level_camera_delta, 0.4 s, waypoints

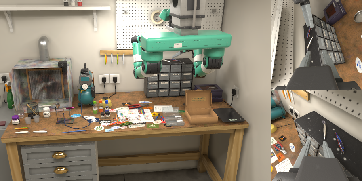R 321 611 2245, -59 61 52, 66 -1 76, 36. L 146 569 2154, 57 56 60, 1 73 -69, 34. Base. Camera 985, 0 38 93, 100 -1 0

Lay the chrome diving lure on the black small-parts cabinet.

R510490474505499507500 L501499499499500501500 B500500500
